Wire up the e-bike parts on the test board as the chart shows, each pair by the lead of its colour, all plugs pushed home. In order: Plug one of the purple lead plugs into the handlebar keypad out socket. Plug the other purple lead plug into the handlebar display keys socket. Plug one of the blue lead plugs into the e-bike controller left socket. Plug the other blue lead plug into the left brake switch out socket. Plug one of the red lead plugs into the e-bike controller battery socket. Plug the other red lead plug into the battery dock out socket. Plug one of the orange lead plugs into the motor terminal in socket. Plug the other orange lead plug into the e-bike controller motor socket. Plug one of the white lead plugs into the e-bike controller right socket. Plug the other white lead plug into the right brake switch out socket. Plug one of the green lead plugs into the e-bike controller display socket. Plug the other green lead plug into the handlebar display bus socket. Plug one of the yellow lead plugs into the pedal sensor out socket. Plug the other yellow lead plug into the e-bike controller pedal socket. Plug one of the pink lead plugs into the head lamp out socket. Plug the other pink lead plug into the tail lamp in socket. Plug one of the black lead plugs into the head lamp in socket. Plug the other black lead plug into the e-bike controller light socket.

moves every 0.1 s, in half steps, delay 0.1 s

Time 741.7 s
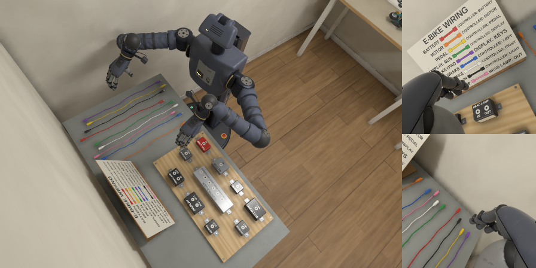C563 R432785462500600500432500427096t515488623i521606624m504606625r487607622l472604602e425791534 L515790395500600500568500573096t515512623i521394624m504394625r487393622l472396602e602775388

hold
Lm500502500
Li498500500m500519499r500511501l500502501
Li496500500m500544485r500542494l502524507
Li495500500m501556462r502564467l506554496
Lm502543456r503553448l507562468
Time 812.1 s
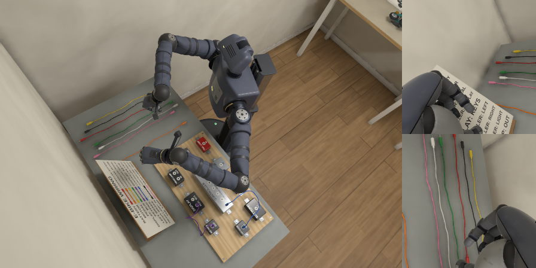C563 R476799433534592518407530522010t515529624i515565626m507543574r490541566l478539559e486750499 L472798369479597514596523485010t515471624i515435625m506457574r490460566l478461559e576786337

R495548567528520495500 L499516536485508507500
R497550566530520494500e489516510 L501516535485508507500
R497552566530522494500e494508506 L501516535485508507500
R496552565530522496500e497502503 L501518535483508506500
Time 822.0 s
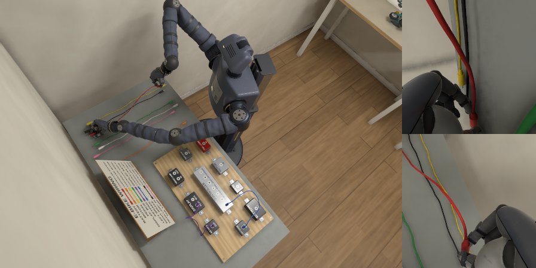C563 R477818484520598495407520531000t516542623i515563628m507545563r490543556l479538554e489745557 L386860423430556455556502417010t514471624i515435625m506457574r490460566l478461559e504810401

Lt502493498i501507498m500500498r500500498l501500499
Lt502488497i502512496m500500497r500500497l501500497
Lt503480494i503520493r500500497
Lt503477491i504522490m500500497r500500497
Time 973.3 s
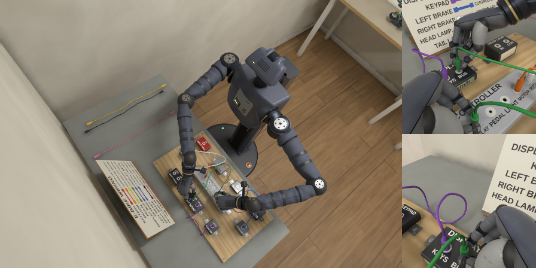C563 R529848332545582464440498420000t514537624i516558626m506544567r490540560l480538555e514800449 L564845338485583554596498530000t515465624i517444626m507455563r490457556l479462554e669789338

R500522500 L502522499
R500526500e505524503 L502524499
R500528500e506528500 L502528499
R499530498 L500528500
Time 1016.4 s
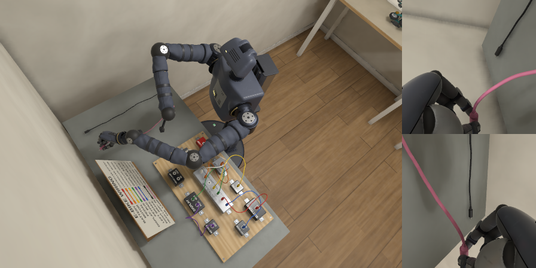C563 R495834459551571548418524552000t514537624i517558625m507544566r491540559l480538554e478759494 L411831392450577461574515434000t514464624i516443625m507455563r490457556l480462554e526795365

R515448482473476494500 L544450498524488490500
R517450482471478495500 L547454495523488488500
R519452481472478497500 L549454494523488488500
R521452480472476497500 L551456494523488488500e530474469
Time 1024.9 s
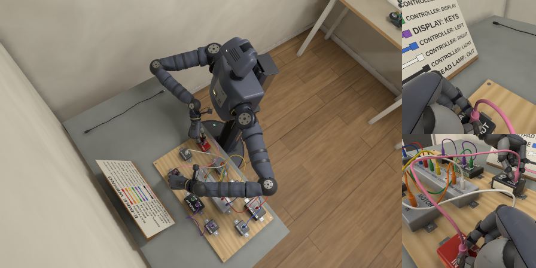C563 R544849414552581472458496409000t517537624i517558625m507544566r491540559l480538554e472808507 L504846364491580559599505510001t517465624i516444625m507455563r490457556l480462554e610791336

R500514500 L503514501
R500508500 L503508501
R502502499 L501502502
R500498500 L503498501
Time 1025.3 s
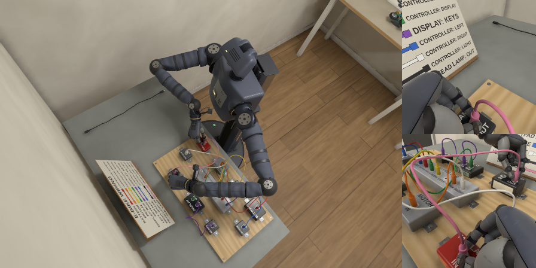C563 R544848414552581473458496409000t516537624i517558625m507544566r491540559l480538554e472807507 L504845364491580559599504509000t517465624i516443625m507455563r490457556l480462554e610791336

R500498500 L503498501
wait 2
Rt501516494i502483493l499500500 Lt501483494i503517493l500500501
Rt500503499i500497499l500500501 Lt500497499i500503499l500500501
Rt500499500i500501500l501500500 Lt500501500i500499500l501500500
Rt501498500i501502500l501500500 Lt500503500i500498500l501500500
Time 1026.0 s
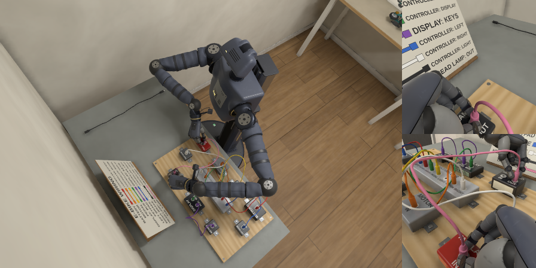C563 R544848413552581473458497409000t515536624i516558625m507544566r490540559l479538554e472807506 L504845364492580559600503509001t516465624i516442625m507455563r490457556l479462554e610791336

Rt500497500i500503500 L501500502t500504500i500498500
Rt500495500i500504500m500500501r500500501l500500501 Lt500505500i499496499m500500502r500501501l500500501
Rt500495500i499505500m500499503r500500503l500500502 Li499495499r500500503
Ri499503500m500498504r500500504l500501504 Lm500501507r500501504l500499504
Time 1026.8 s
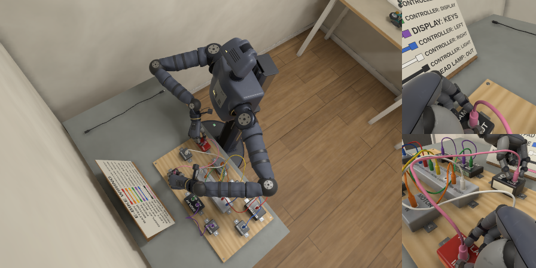C563 R544848413552581473458497409009t515529624i515565625m507542571r490540564l479539558e472807506 L505845364492580559600503509010t515471624i515435625m507457571r490459561l479462558e610791336

R498490501l500500501 L499492498m500500502r500500502
R493468504 L501470491m500500502r500500502l500499501
R485442507503502501500m500501501 L501444485498502501500m500500502l500499501
R482416510509508503500e489410493 L503420482490502501500
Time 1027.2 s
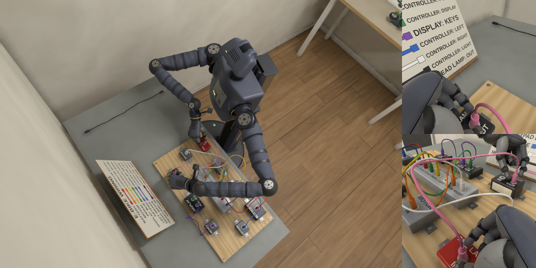C563 R543847414552581473458497409009t515529624i515565625m507542573r490540565l479539559e471804507 L505844364492580559600503509010t515471624i515435625m506457573r490460565l479462559e611791336

R480402509519514506500m499501501e494380481 L504408480482504504500e507488502
R482402508526518508500e504372473 L504408480478506503500e504488501
R480408509528522509500e515378476 L499414484474508504500
R473410509529522511500 L487416487472508505500
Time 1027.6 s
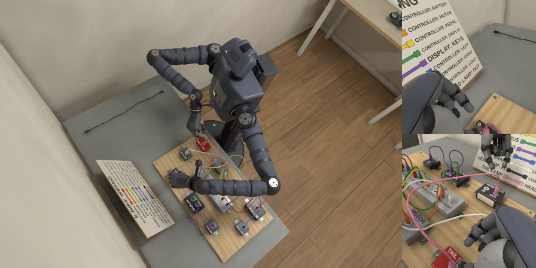C563 R538826416546586479450506414010t515529624i515565625m506543574r490540566l479539560e470782504 L505825358492586550600506506010t515471624i515435625m506457574r490460566l478461560e613788336

R466416511531522511500 L476418491472508505500
R458424514530522509500e515448493 L463424497472508505500e448496488
R452436514530522509500e523430501 L452434501472508505500
R444446515531522511500 L441446507470508506500
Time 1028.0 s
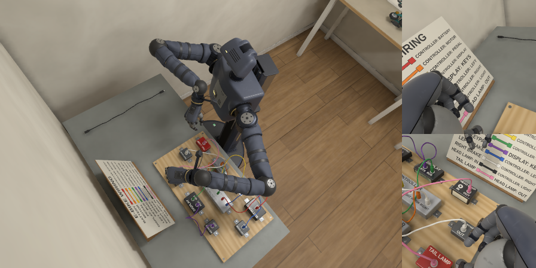C563 R531808419537592491435519426010t515529624i515565625m506543574r490540566l479539560e474763502 L501808356490594532599511498010t515471624i515435625m506457574r490460566l478461560e605788335

R440452516529522511500 L437460513470508506500
R438464516530522509500 L434470516473508507500
R430474517530522509500 L428478518473506507500
R427486516529522511500 L426488518470506506500
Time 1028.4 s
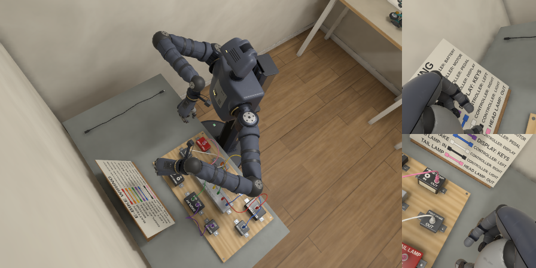C563 R519798423530595506423528443010t515529624i515565625m506543574r490540566l479539560e479750503 L488798357488598512599514490010t515471624i515435625m506457574r490460566l478461560e589786333

R430494517527522512500 L429494520472508505500
R437496515524518509500 L439496520477506506500
R449498513522514508500 L451498516481504506500
R463500508515512506500 L466500511487504504500
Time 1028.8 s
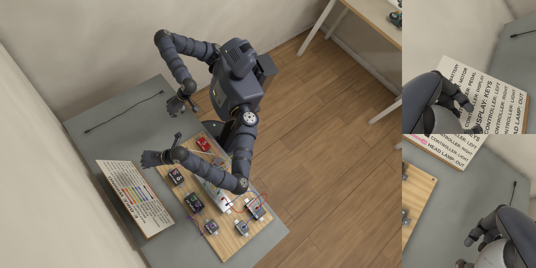C563 R504796427526594521413532462010t515529624i515565625m506543574r490540566l479539560e481747501 L472796360484599494597515482010t515471624i515435625m506457574r490460566l478461560e573784335

R478500505510508505500 L479500507491502503500
R491500503 L491498503
R498498501 L498498501498500501500
hold
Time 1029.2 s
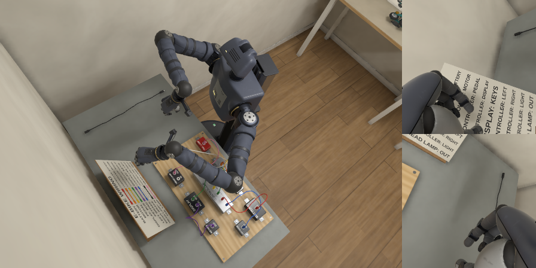C563 R498796429525593527410533470010t515529624i515565625m506543574r490540566l479539560e482746500 L467796362482597487597515480010t515471624i515435625m506457574r490460566l478461560e568784337

L501500502
hold
hold
L500502500
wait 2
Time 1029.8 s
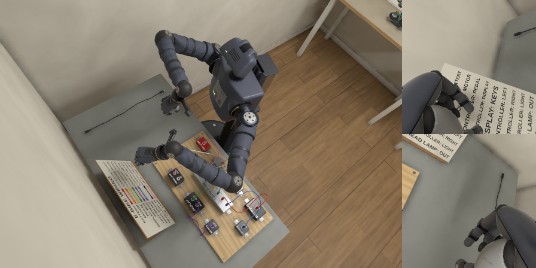C563 R498796429525593527410532470010t515529624i515565625m506543574r490540566l479539560e482746500 L467796362482597487597515479010t515471624i515435625m506457574r490460566l478461560e567784337

hold
B500500497
B500500488
L501500502 B500500472
L497500505 B500500456
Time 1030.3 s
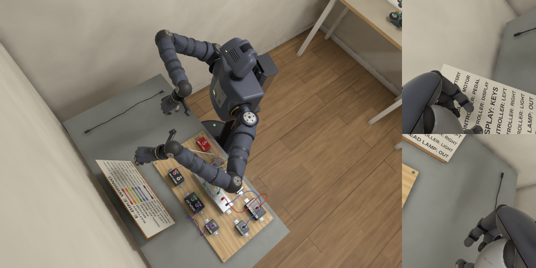C563 R498796429525593527410532471010t515529624i515565625m506543574r490540566l479539560e483746501 L466796363482597487596515478010t515471624i515435625m506457574r490460566l478461560e566784337

R496500506 B500500443
B500500434
R499500504 L499498504500502500500 B500500430
B500500430
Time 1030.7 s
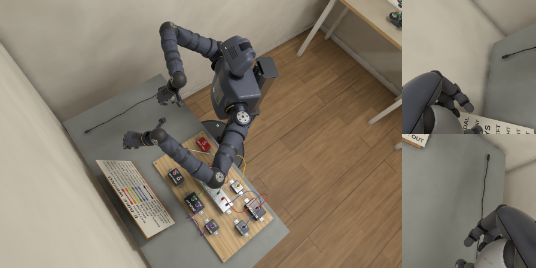C563 R491796444529593523406532486010t515529624i515565625m506543574r490540566l479539560e488746517 L449797384480597490592515463010t515471624i515435625m506457574r490460566l478461560e544784342

B500500434
R502500499 B500500442
B500500454
R501500497 L501500497 B500500469
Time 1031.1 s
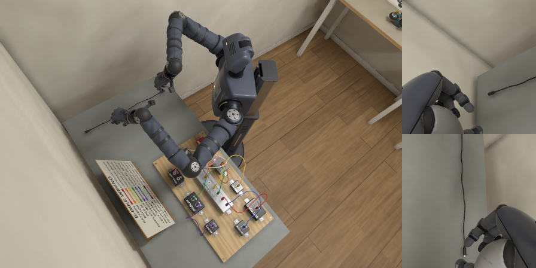C563 R488796462532593517405532503010t515529624i515565625m506543574r490540566l479539560e498746536 L436796410478597494583515447010t515471624i515435625m506457574r490460566l478461560e519784353

L503500495 B500500486
R503500495 L502500493500498500500
hold
hold
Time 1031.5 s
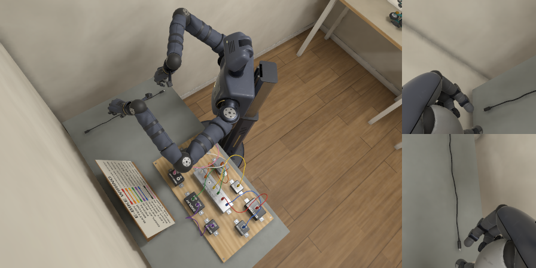C563 R487796470534593514406532510010t515529624i515565625m506543574r490540566l479539560e502746541 L431796422478597495579515441010t515471624i515435625m506457574r490460566l478461560e512784357

L501500502
hold
hold
hold
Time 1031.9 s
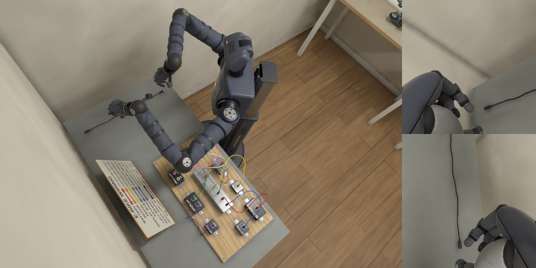C563 R487796469534593515406532510010t515529624i515565625m506543574r490540566l479539560e502746541 L431796421478597495580515442010t515471624i515435625m506457574r490460566l478461560e512784357

R499500504499492504500 L503500501
R500500513498484507500 L506498504
R502498518497476509500 L507498508499502503500
R501498523496470514500 L510498511
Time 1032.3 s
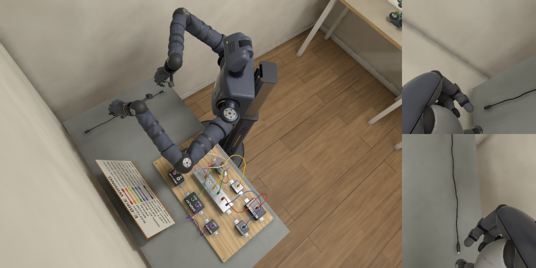C563 R487796470530594516405530504010t515529624i515565625m506543574r490540566l479539560e502746543 L432796421478597495580515442010t515471624i515435625m506457574r490460566l478461560e513784357

R502500525497468516500 L512500511
R500500525496468514500 L511500509499500503500
R500500525496468514500 L509500508
R500500525496468514500 L509500508499502503500
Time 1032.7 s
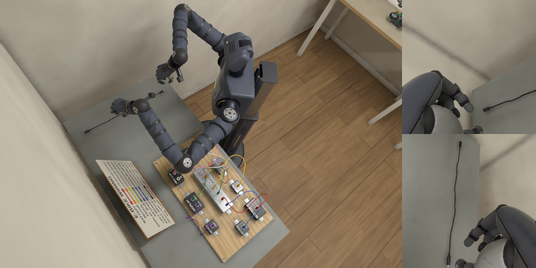C563 R486796475516597519404520481010t515529624i515565625m506543574r490540566l479539560e503748552 L434796423476597495579516441010t515471624i515435625m506457574r490460566l478461560e513784356

R502500525496468514500 L509500509
R502500525497468516500 L509498509501502502500
R500500525497468516500 L509498509499502503500
R500500525498468513500 L511500509
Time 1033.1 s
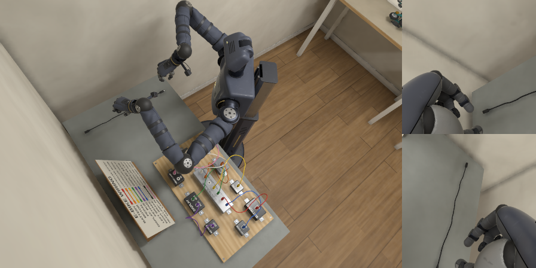C563 R486796481501598518409508458010t515529624i515565625m506543574r490540566l479539560e505751563 L436796425475597495578517440010t515471624i515435625m506457574r490460566l478461560e513784356

R500500525498468513500e521520556 L511500509499500503500
R500500525496468514500 L509500509
R501500527496468514500 L509500509501502502500
R501500527496466514500 L509500509499502503500
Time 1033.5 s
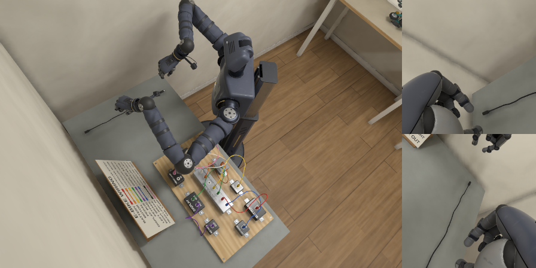C563 R485796485488598516420500440010t515529624i515565625m506543574r490540566l479539560e510756575 L438796427473596494577518439010t515471624i515435625m506457574r490460566l478461560e514784356

R499500528496466514500 L509500509499502503500
R498500526497468516500 L511500509499502503500
R500502525497468516500 L511500509
R500502525496468514500 L511500509499502503500
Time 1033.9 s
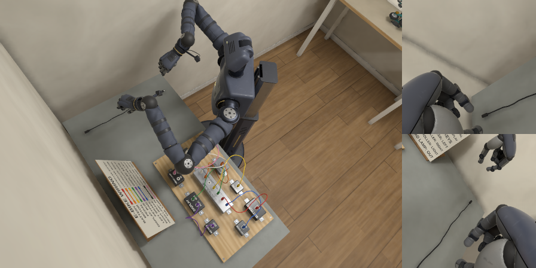C563 R485796491472596508440489421010t515529624i515565625m506543574r490540566l479539560e516764587 L440796429471595494576519438010t515471624i515435625m506457574r490460566l478461560e514784355

R499500528496468512500 L509498509
R499502528496468514500 L509498509
R499502523496472514500 L509500508501500502500
R498502520497476509500 L506500506
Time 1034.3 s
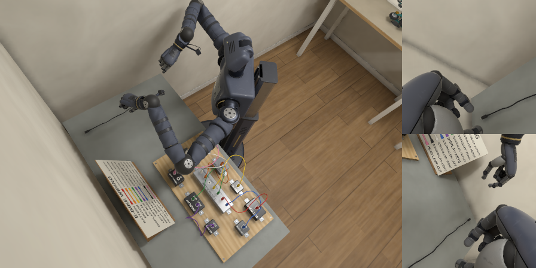C563 R484796497461592497462481409010t515529624i515565625m506543574r490540566l479539560e525772597 L442796431470595493575520437010t515471624i515435625m506457574r490460566l478461560e514784355

R499500515498482507500 L506500504
R499498509499488504500e520504515 L503500503498502501500
R499500504499494503500
hold
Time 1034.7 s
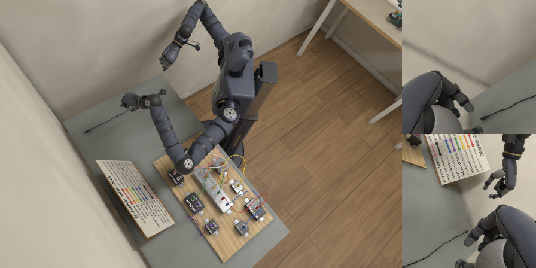C563 R484796500457590490476478405010t515529624i515565625m506543574r490540566l479539560e531776602 L443796432469595493575520437010t515471624i515435625m506457574r490460566l478461560e514784355

hold
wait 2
B500500501
B500500510
B500500526
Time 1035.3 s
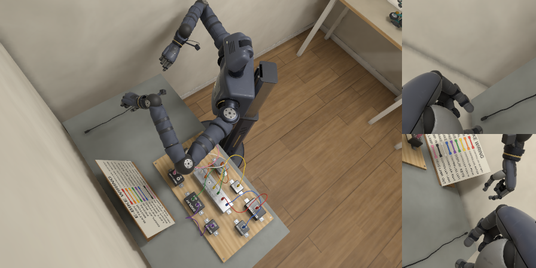C563 R484796500457589489477478405010t515529624i515565625m506543574r490540566l479539560e531776602 L443796432469595493575520436010t515471624i515435625m506457574r490460566l478461560e514784355

L501500496 B500500544
R500500494 L502500493 B500500557
B500500564
B500500565
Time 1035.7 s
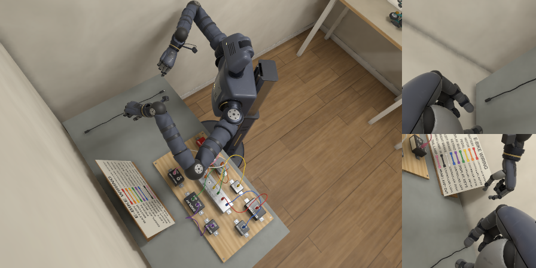C563 R481796488458589484488477403010t515529624i515565625m506543574r490540566l479539560e517776595 L449796416470595489581520445010t515471624i515435625m506457574r490460566l478461560e528784348

B500500559
B500500547
B500500531
B500500514
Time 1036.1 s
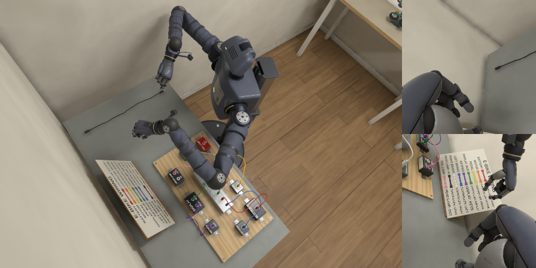C563 R481796469461590478505478403010t515529624i515565625m506543574r490540566l479539560e497776581 L462796392472595485590520460010t515471624i515435625m506457574r490460566l478461560e551785339

R499500504 L497500505
hold
hold
hold
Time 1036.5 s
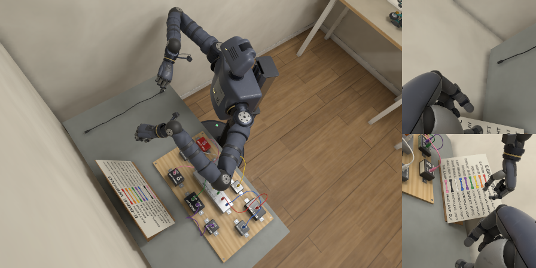C563 R481796467462589477507478403010t515529624i515565625m506543574r490540566l479539560e494776579 L463796390472595484591520462010t515471624i515435625m506457574r490460566l478461560e554785339

hold
R499506504502508499500 L503502501
R496512512503516495500 L502504506
R493522523501520485500 L505508509499502503500
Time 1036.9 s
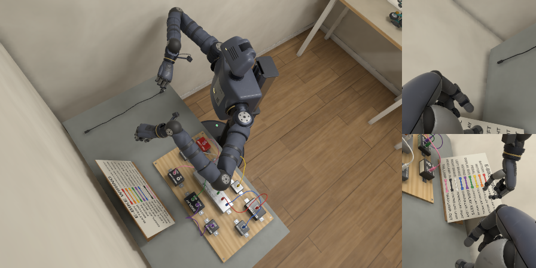C563 R481797467462590478505478403010t515529624i515565625m506543574r490540566l479539560e495776579 L463796390472595484590520462010t515471624i515435625m506457574r490460566l478461560e554785339

R491530530498520475500 L506510511
R491534530501520472500 L506512511
R491532528506522475500 L506512511498500501500
R493528523511526484500 L505510509
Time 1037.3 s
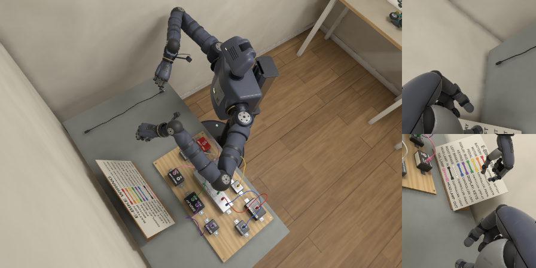C563 R480803473473595483488479403010t515529624i515565625m506543574r490540566l479539560e498779582 L464798392471594484590521462010t515471624i515435625m506457574r490460566l478461560e555785339

R496524518516530492500 L506508504499500503500
R496522514518532498500 L506508504
R498520513519532500500 L504508505
R496522514521532499500 L502508506500502500500
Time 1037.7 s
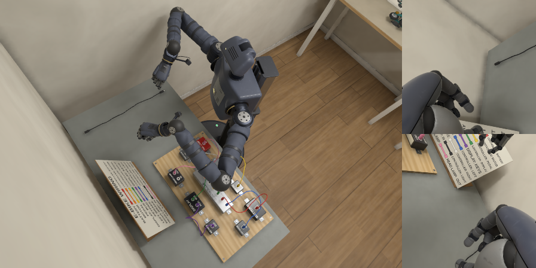C563 R479808478479598498466491406010t515529624i515565625m506543574r490540566l479539560e496777581 L465800393470594482590522461010t515471624i515435625m506457574r490460566l478461560e555786338

R496520514520532497500e476476466 L503508508498502501500
R496520514519532500500e477476463 L504506507
R497520511520532502500e474478460 L504506507
R497520511520532502500e473480458 L504506505501500502500
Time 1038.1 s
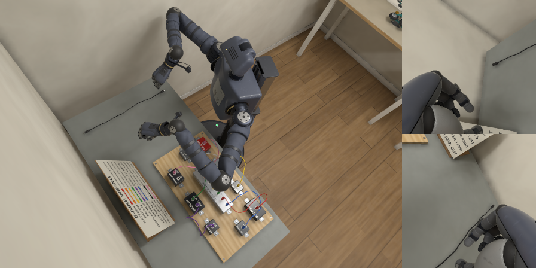C563 R478813482482597517444504417010t515529624i515565625m506543574r490540566l479539560e491773574 L466802395469593482589522460010t515471624i515435625m506457574r490460566l478461560e555787338

R496520512520532502500 L504506505501502502500
R497518509520532504500 L503506503
R497518509518532504500 L503504503498500501500
R497516509519532506500 L504504505498500501500
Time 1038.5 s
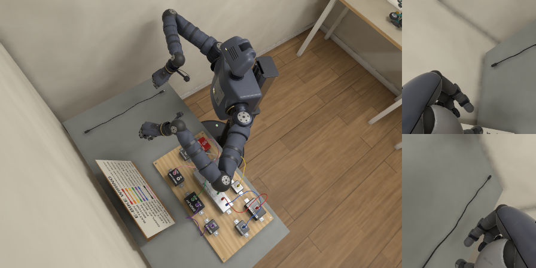C563 R477817485486593534426514434010t515529624i515565625m506543574r490540566l479539560e486769564 L467803396468593482589523460010t515471624i515435625m506457574r490460566l478461560e556788338

R497516509519532506500 L502504506
R498516507519532506500e484474444 L502506506
R498518507518532504500e490462444 L501506504501500502500
R498518507516532505500e494460445 L503504503
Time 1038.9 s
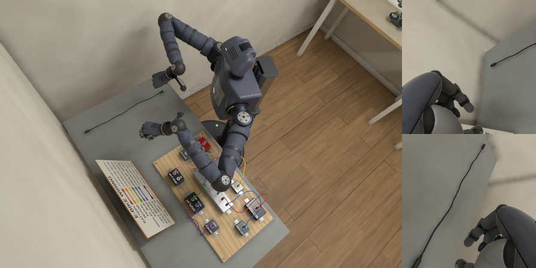C563 R477821487493587549412518456010t515529624i515565625m506543574r490540566l479539560e481766553 L467804397468593481589522459010t515471624i515435625m506457574r490460566l478461560e555788338

R497518509517532507500e497464446 L503504503
R497516509517532507500e499468446 L504504505498502501500
R497516509516532505500e501470445 L502504506
R497520509516532505500e501474447 L502504506
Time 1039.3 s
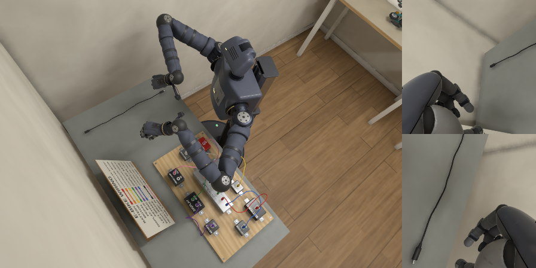C563 R477824490502580560404518480010t515529624i515565625m506543574r490540566l479539560e481758541 L468805398467593481588523459010t515471624i515435625m506457574r490460566l478461560e556788338

R496522512516532503500e503480451 L504506505499500503500
R495528516513532496500e501488466 L504508507
R492534522511534488500e500494475 L505510509
R493538523510534486500e499498477 L506512511498502501500
